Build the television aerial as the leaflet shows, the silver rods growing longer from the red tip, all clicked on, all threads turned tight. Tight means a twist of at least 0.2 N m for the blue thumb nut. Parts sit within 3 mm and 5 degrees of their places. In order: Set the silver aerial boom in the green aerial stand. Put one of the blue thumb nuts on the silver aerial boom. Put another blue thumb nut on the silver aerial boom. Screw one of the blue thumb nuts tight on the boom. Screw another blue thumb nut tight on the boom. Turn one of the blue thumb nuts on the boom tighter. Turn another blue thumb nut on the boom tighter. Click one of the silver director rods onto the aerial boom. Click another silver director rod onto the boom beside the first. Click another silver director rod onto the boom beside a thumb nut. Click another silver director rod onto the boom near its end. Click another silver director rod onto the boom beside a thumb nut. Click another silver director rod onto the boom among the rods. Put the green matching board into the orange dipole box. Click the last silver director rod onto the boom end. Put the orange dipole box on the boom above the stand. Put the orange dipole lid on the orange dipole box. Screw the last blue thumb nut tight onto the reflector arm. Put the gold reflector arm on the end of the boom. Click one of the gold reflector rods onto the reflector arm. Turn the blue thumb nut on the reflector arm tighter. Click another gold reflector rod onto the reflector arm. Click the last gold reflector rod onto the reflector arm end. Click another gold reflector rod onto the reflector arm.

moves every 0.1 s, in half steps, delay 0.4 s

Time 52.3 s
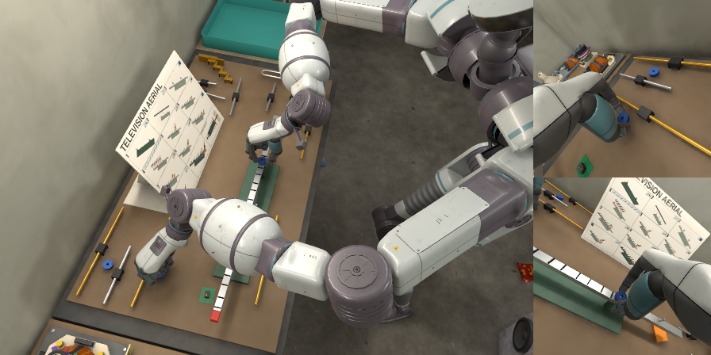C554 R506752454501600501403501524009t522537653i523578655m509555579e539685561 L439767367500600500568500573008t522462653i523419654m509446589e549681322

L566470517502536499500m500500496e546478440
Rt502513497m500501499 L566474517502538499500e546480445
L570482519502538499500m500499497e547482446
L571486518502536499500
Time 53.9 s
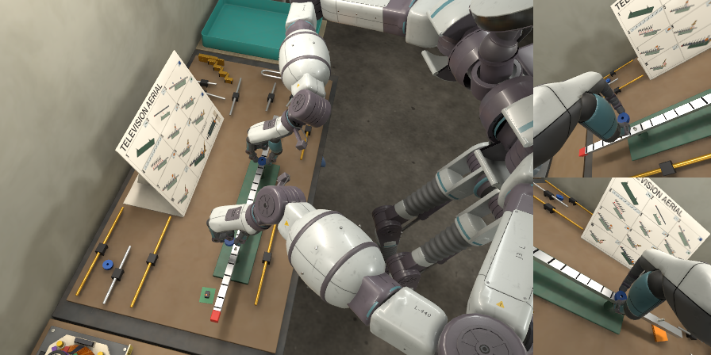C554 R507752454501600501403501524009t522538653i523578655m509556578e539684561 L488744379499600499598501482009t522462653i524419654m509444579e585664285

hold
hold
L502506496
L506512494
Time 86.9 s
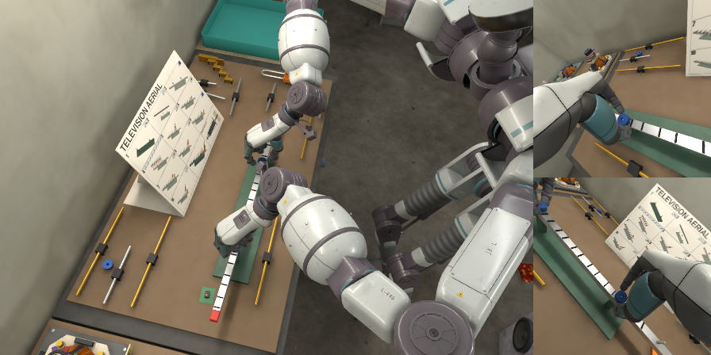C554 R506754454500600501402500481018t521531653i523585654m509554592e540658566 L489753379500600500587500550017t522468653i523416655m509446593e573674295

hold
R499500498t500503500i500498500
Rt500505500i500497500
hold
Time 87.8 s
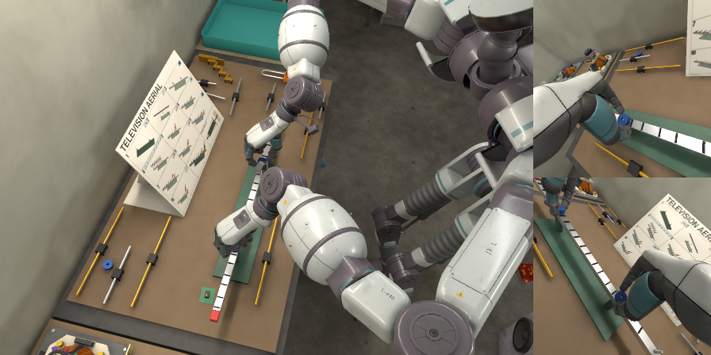C554 R506754454500600500404500472013t521535653i523582654m509554592e542657568 L489753378500600500587500550017t522468653i523416655m509446593e573674295

Ri501493500
Rt501505499i501495498
Rt502517496i503484494m500500497
R502500499500502500500t503529491i505473488m500499496
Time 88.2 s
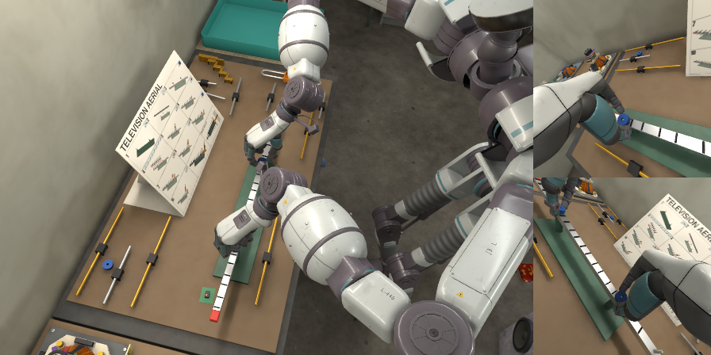C554 R506754454500600500404500472012t521533653i523578655m509554592e542657568 L489753378500600500587500550017t522468653i523416655m509446593e573674295

R502498499500514500500t503532489i505468486m500500496e490498487
R502498499500528500500m500500496
R501498497500534500500t504532488i504468485m500500496
R501498497500534500500m500500496e477508469
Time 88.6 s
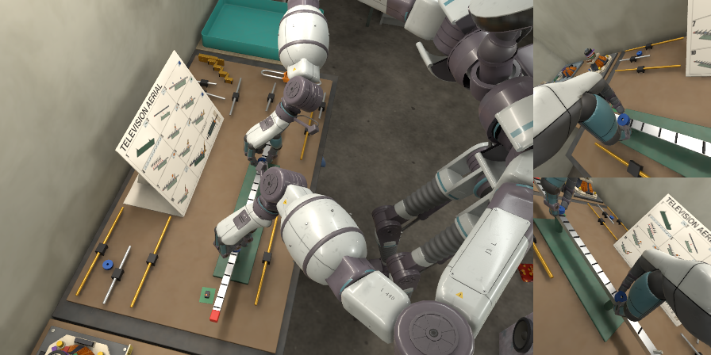C554 R506754454500600500404500472009t521536653i524576655m509554591e542658568 L489753378500600500587500550017t522468653i523416655m509446593e573674295

R502498499500534500500t507532489i503468486m500500496
R501498502502536499500t511532489i506469487m500500496
R501498502502536499500e475508466
R501498502503536501500t514532488m500501497
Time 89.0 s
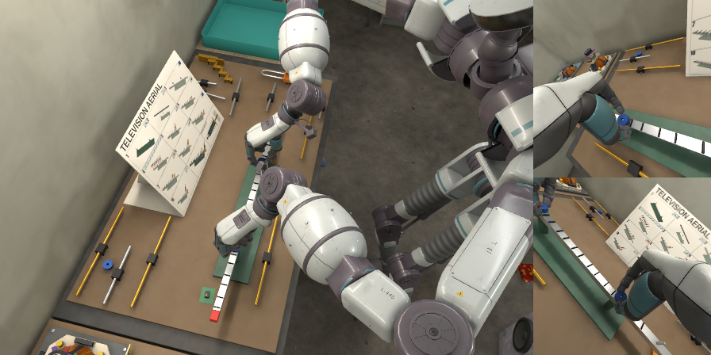C554 R506754453500600499400500492007t517537652i525575655m509554585e538659563 L489753378500600500587500550017t522468653i523416655m509446593e573674295

R502498503503536501500
R503498505502538499500t518532489m500502498e480508466
R503498505502538499500t521532489
R504498507502538499500
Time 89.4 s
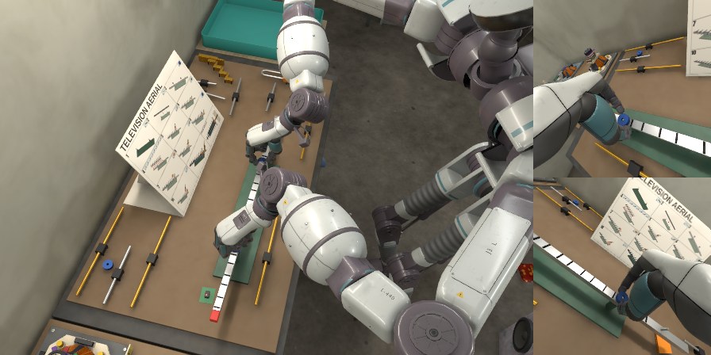C554 R506754453500600499402501517006t512537652i524574655m509554581e533662556 L489753378500600500587500550017t522468653i523416655m509446593e573674295

R505498504502538499500t523533488i505471487
R502498496500538500500e481514460
R500498493500538500500
R499498491502534499500
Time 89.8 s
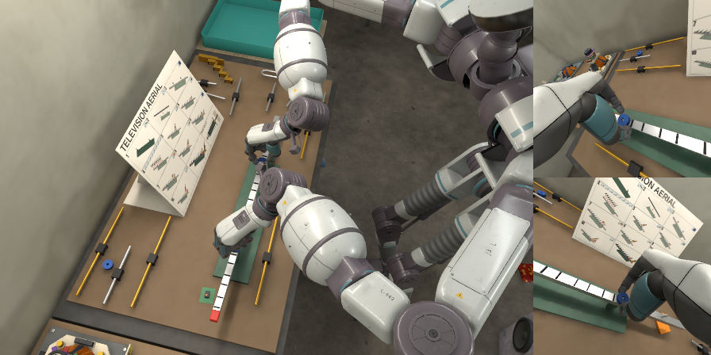C554 R506754454500600500409500542007t511538652i524574654m509556579e530664550 L489753378500600500587500550017t522468653i523416655m509446593e572674295

R500498493502522499500
Rt521532488
hold
hold
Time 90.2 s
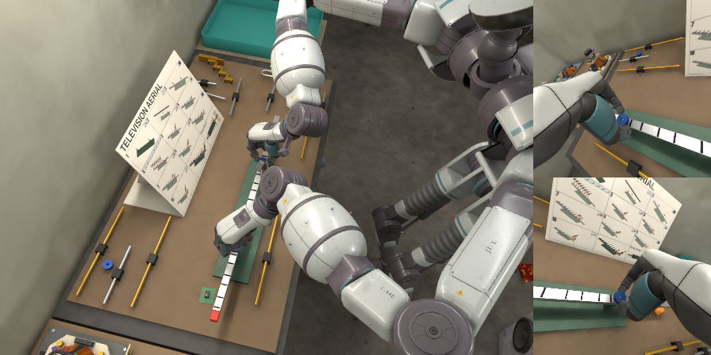C554 R506754455500600499424501565007t513538652i525574655m509556579e527668544 L489753379500600500587500550017t522468653i523416655m509446593e572674295

R500500500500500500500t521532488
hold
hold
hold
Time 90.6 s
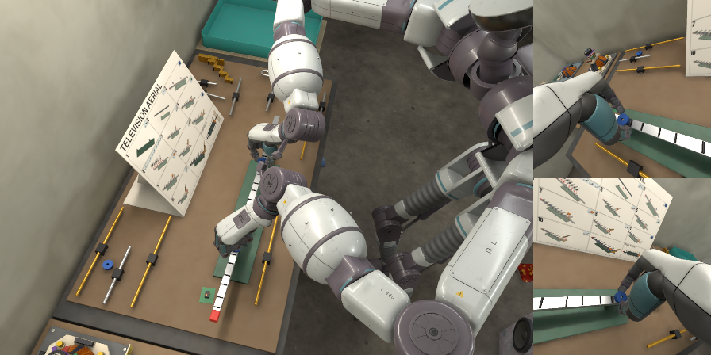C554 R506754454500600500428500569007t514538652i525575655m509556579e526668543 L489753379500600500587500550017t522468653i523416655m509446593e573674295

R500500500500500500500t522533487i504470487
hold
hold
Ri505471488
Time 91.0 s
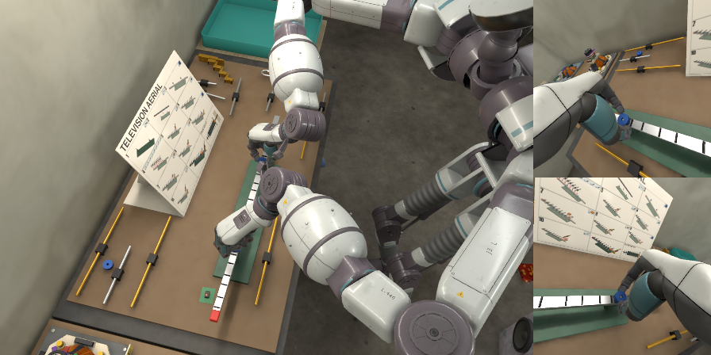C554 R506754454500600500427500568007t515538652i526575655m509556579e527668544 L489753378500600500587500550017t522468653i523416655m509446593e573674295

Rt505531488i506469486
hold
hold
hold
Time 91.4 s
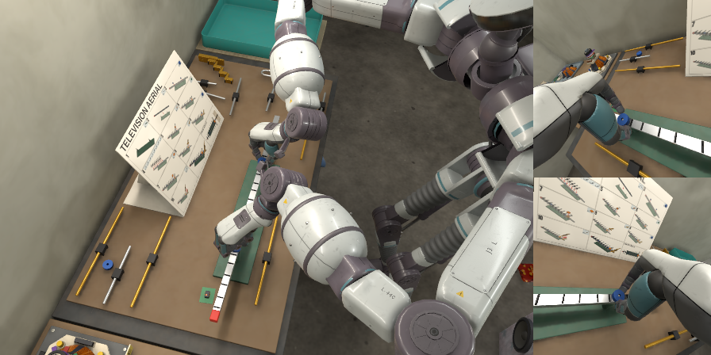C554 R508754456500600500427500568006t523539652i526574655m509556579e527668545 L490753379500600500587500550017t522468653i523416655m509446593e573674295

Rt504516496i503484495
Rt502500500i501500500
Rt502499500i501500500
Ri501500500
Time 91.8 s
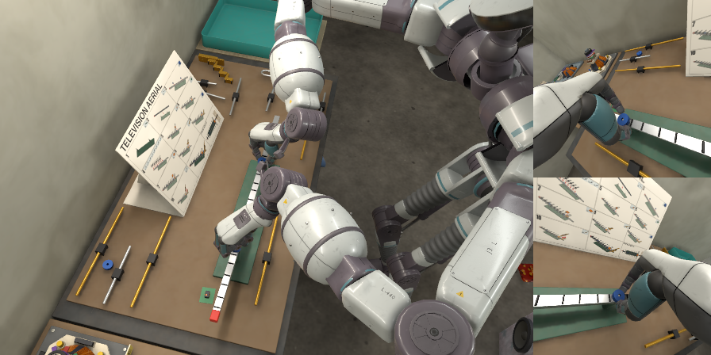C554 R507754455500600501427500569006t518539652i524574654m509556579e527668544 L489753378500600500587500550017t522468653i523416655m509446593e573674295

Rt502500500
Rt502500500i500499499
Rt503497500i500503499m500500501
Rt504495500i499506499m500499506
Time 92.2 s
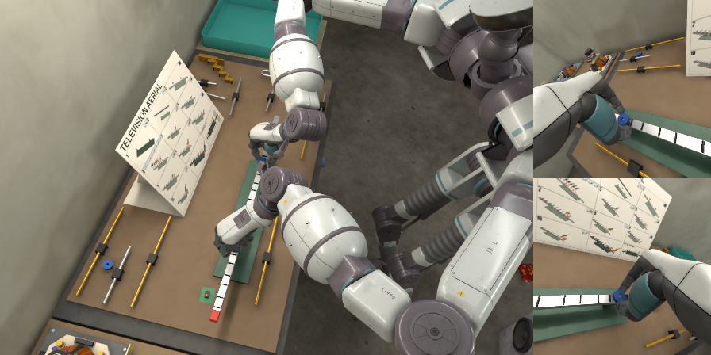C554 R507754455500600500427500569010t518536652i524577655m509556579e527668544 L489753378500600500587500550017t522468653i523416655m509446593e573674295

Rt504495500i499507499m500498509
Rt502497500i499504500m500498509
Rt500500501m500500507
Rm499501505
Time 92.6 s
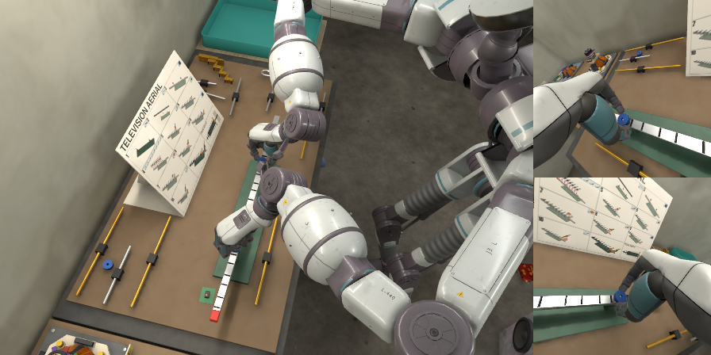C554 R507754454500600500427500568015t520533652i524581654m509555581e526668544 L489753378500600500587500550017t522468653i523416655m509446593e573674295

Rm500500503
Rm500500502
R499500498500494500500
R499500494500482500500
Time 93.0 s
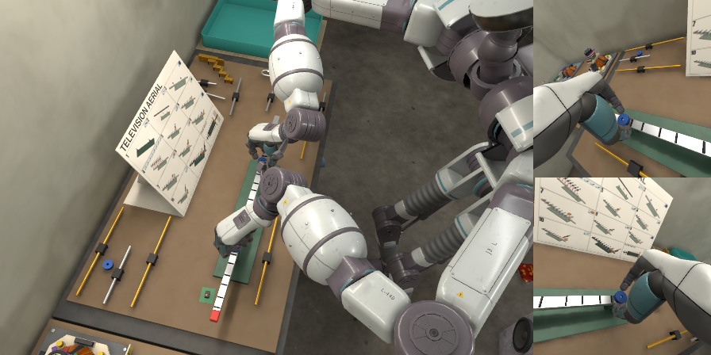C554 R507754454500600500427500568019t522531653i523585654m509554591e527668544 L489753378500600500587500550017t522468653i523416655m509446593e573674295

R499498494500472500500
R501498497499466498500
R500498500499464498500e516482530
R501500502498466501500
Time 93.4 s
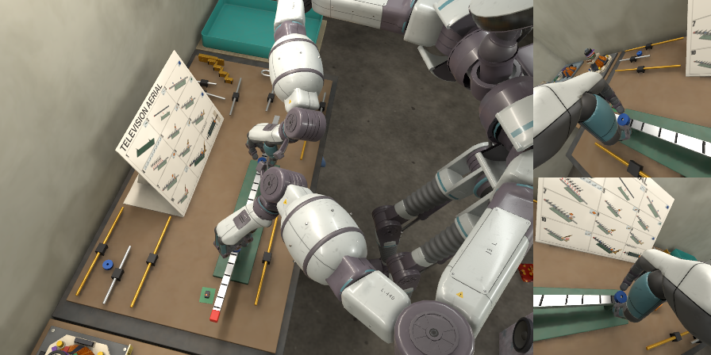C554 R506754454500600500423500564018t522531653i523585654m509554593e527668544 L489753378500600500587500550017t522468653i523416655m509446593e573674295

R500500500498466501500
R500500500500466500500e517484529
R500500500500466500500
R500500500498466501500
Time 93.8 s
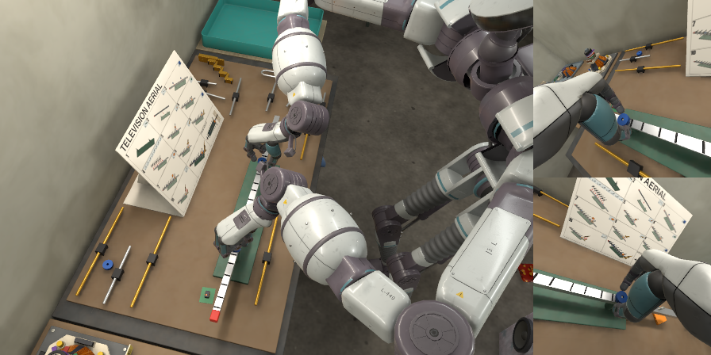C554 R506754453500600500409500542018t522531653i523585654m509554593e530664550 L489753379500600500587500550017t522468653i523416655m509446593e573674295

R501500502497466499500
R499498503499466498500e523486535
R498500501500466500500
R500502500498466501500
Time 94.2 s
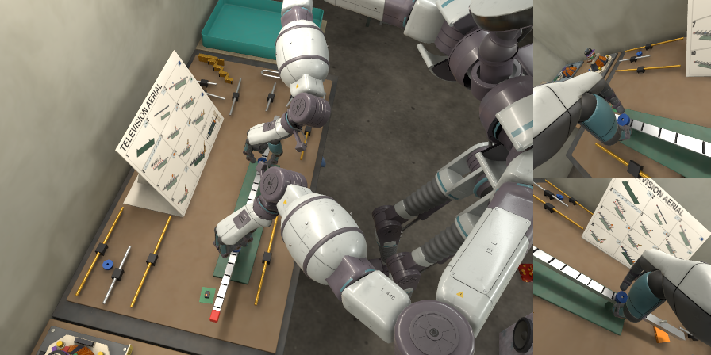C554 R506754453500600501401500517018t522531653i523585654m509554593e534662557 L489753378500600500587500550017t522468653i523416655m509446593e573674295

R500498500497466499500
R500498500497466499500e524486528
R500500500500474500500
R498500501500488500500
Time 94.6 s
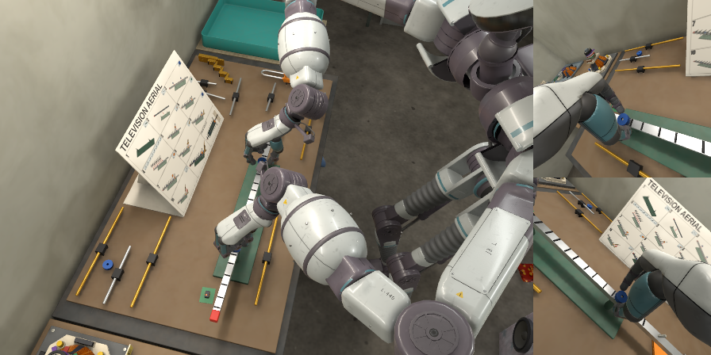C554 R506754453500600501400500491018t522531653i523585654m509554593e538660564 L489753378500600500587500550017t522468653i523416655m509446593e573674295

R500500500
hold
hold
hold
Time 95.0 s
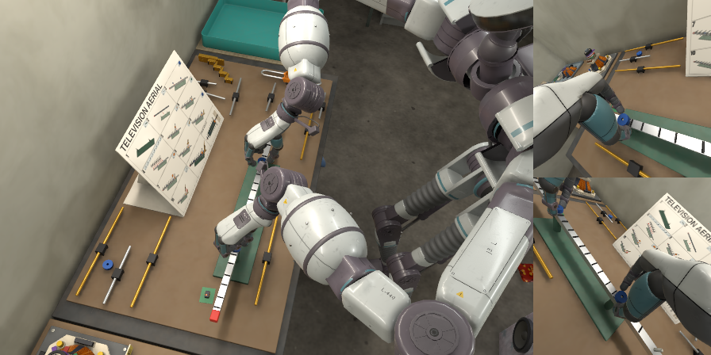C554 R506753453500600500404500473018t522531653i523585654m509554593e542658568 L489753379500600500587500550017t522468653i523416655m509446593e573674295

Rt499502500
Rt500506500i500497501
hold
Rt500505500i500496500
Rt500500499i501494500
Rt500499500i501494500
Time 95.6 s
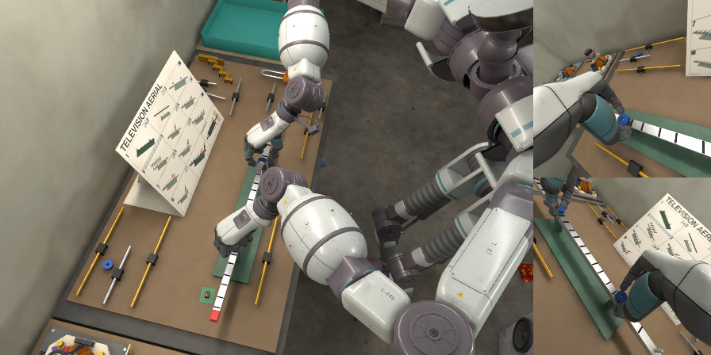C554 R506754453500600500404500473017t521532653i523585654m509554593e542658568 L489753378500600500587500550017t522468653i523416655m509446593e573674295

Ri500495500
Rt501509498i501493498
Rt502525493i503478492m500500497
Rt504538485i507465483m500499496
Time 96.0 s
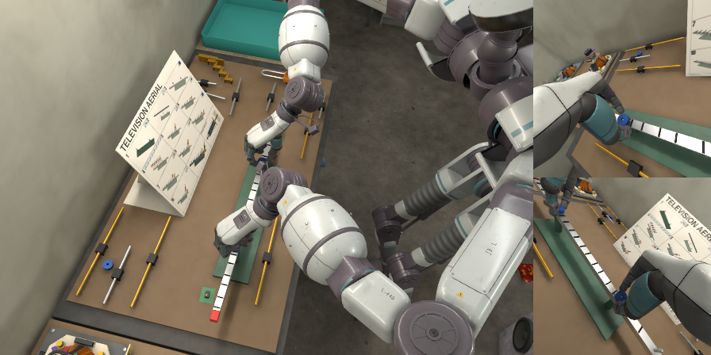C554 R506754453500600500404500473011t521535653i524579655m509554593e542658568 L489753378500600500587500550017t522468653i523416655m509446593e573674295

R500500500t505541483i508461481
R500500500500502500500t505541482i508461480m500500496
R500500500500514500500i508461481m500500496
R500500500500526500500t506541482m500500496
R500500500500532500500m500500496
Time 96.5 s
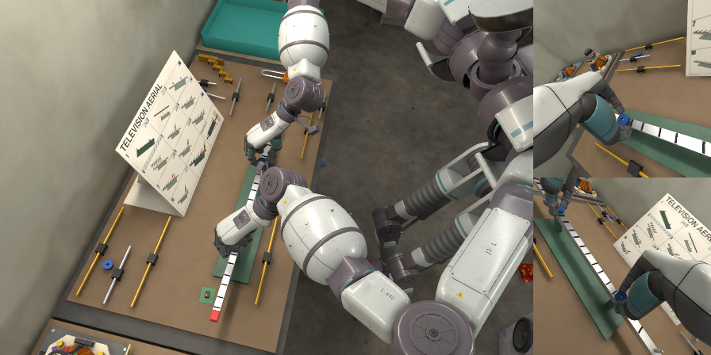C554 R506754453500600500404500473007t521538653i524576654m509554590e542658568 L489753378500600500587500550017t522468653i523416655m509446593e573674295

R498500501500532500500e479504473
R499500503500532500500t510541482m500500496
R499500503503532501500
R499500503503534501500t513541482m500501497
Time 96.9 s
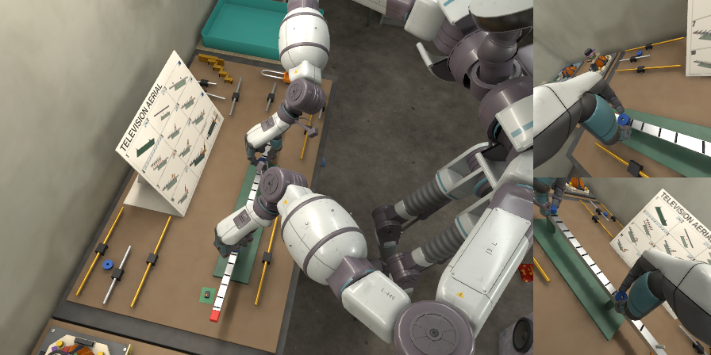C554 R506754453500600500401500486006t518538653i524576654m509554585e539660565 L489753378500600500587500550017t522468653i523416655m509446593e573674295

R500500504502534499500e479506468
R500498504500534500500t517541482m500502498
R500498504502532499500
R501498506502522499500t521541482i506463481
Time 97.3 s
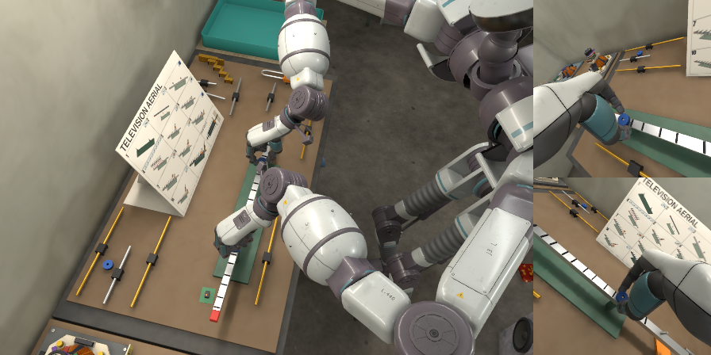C554 R506754453500600500400500509006t513538652i525575654m509554581e535662558 L489753378500600500587500550017t522468653i523416655m509446593e573674295

hold
Rt524542482
hold
Lt500499500i500503499
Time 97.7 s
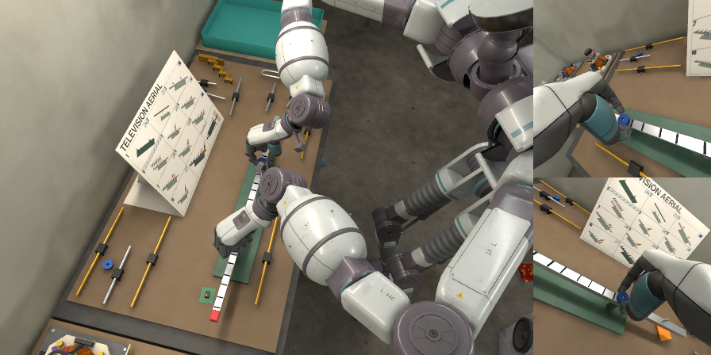C554 R506754453500600499405500531006t509539652i526574654m509556578e531664553 L489753378500600500587500550017t522468653i523416655m509446593e573674295

Rt525542482i505464482 Lt500496500i501506499
Lt500496500i500505500
Rt526543481 Lt500501500
Li500503500
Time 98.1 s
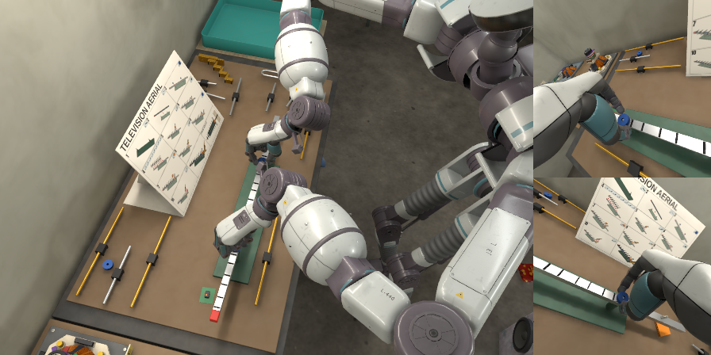C554 R506754453500600500405500532006t510539652i526574654m509556578e531664553 L489753378500600500587500550017t522468653i523416655m509446593e573674295

Li501505500
Rt527544480 Li501505500
Lt500492499i501507498
L503500501t502478494i503520492m500500497
R501500506t511541482i505463481 Lt503465488i506532485m500501496
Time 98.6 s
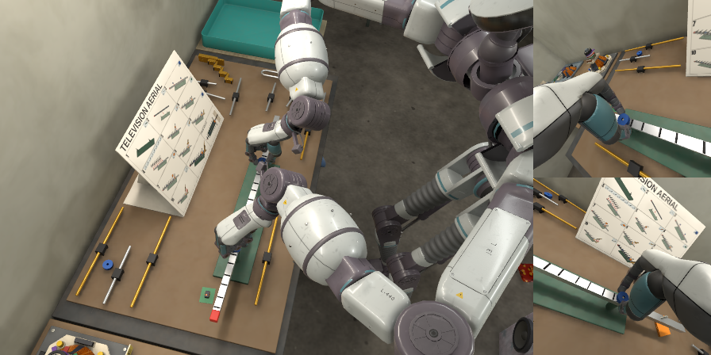C554 R506754453500600500405500532007t511538652i526574654m509556578e531664553 L489753378500600500587500550014t522468653i524422655m509446593e573674295

Rt495533484 L501498502500504500500t504461485i507536482m500501496
L501498502498516501500t505459483i508537481m500500496
L503498501498530501500m500500496
L502496499500536500500i507536482m500500496
